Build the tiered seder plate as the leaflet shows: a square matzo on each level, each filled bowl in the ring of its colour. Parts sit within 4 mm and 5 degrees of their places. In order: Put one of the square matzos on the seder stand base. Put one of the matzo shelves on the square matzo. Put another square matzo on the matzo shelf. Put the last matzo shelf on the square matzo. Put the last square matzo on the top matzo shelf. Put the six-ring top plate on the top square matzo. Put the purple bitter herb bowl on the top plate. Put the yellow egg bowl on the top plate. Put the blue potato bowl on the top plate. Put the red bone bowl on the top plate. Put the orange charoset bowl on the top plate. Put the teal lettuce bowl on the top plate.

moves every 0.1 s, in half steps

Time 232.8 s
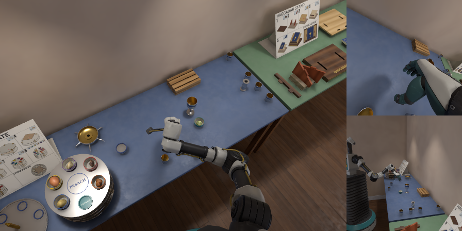C559 R501788397505600495497505600072t515504624i521590625m504590625r487591622l472593608e571760343

R584524553503550497500
R584524553504548496500
R584522553506548497500
R585522555504548499500
R585520557506546500500
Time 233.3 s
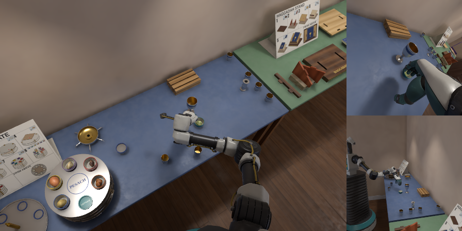C559 R520794410505600496535502593072t515504624i521590625m504590625r487591622l472593608e582748350

R582518560507542502500
R577514560506538503500
R570512555506534503500
R555508545506526503500
R536504530504516504500
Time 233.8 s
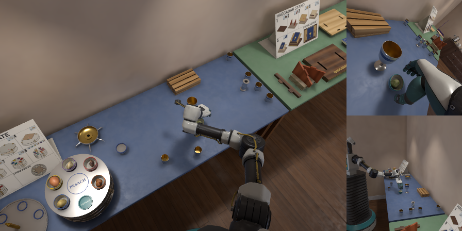C559 R540799426501600500564500577072t515504624i521590625m504590625r487591622l472593608e585741353

R521498516503508503500
hold
hold
hold
hold
hold
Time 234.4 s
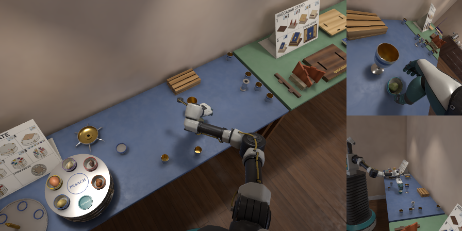C559 R541799427500600501566500575072t515504624i521590625m504590625r487591622l472593608e585739353

R497496497
hold
hold
hold
R500506497
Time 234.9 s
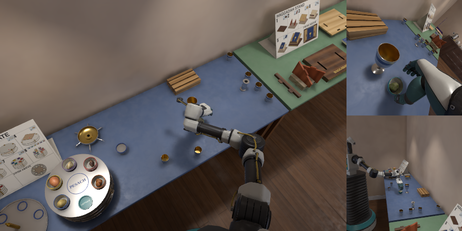C559 R541800427500600501566500575072t515504624i521590625m504590625r487591622l472593608e585740353

R499518496
R497532494
R497540494
R499544496
R499540496500500500500
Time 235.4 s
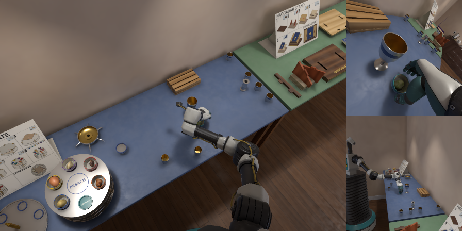C559 R540810427500600500566500575072t515504624i521590625m504590625r487591622l472593608e581750349

R500530497
R500516497
R500506497
hold
hold
Rt500506500i500495500m500495500r500495500l500495501
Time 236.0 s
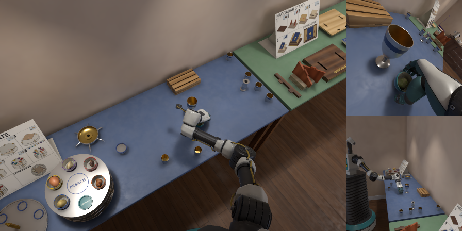C559 R540814427500600500566500575072t515504624i521590625m504590625r487591622l472593608e578754346

hold
Ri500495500m500495500r500495500l500494501
Rt500505500i500495500m500495500r500495500l500495500
Rt500505500i500495500m500495500r500495500l500495500
Ri500495500m500495500r500495500l500496500
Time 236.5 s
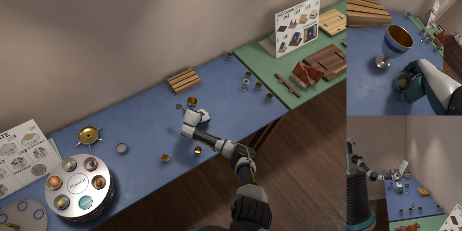C559 R540814427500600500566500575058t515511624i521583625m504584626r487584622l472584609e578754346

Rt500499500i500495500m500499500r500495500l500495500
Rt500504500i500498500m500499500r500495500l500497500
Rt500512499i499496499m500498499
Rt501519498i499494499m500496499
Rt501518498i499492499m500495499
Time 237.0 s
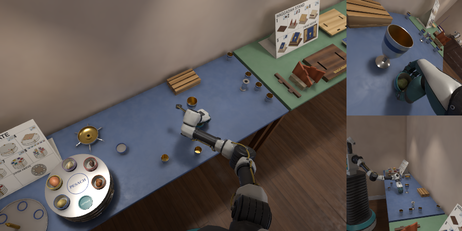C559 R540814427500600500566500575054t515514624i521582625m504582625r487577622l472579609e578754346

Rt501517498i500489499m500492499r500498500l500498500
hold
hold
R500488497
R500480497
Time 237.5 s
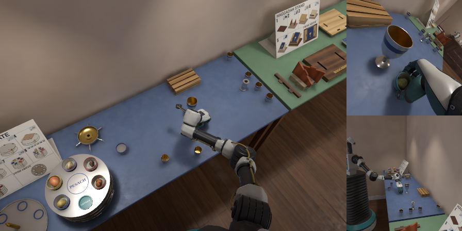C559 R540813427500600500566500575053t515514624i521581625m503582625r487575622l472577609e578754346

R496468496500498500500
R489460491499494499500
R478460479497486500500
R465468467496480498500
R452480457496472498500
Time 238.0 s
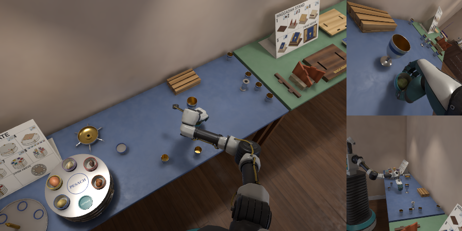C559 R534805422501600498557501582053t515514624i521581625m503582625r487575622l472577609e582749349

R443490452496466498500
R438494454494464500500
R437492458496462501500
R439488463497462503500
R441488465497462503500
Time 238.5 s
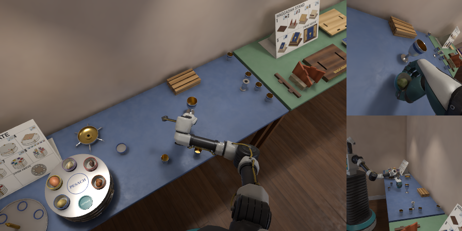C559 R519803411502600495527504596053t515514624i521581625m503582625r487575622l472577609e582753347

R439486466497462503500
R440486468497462503500
R442484469497464503500
R440482468497464503500t500517497
R440482468497462503500
